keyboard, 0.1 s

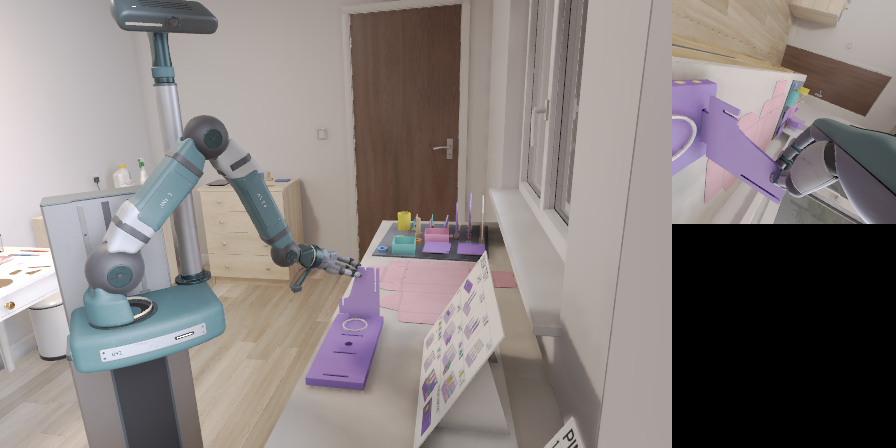R 35 506 1238, 90 42 -9, 8 5 100, 0, tips 16 39 124, 20 54 125, 3 53 124. Base. Camera 669, -1 28 96, 100 5 0

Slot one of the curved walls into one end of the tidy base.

> f3
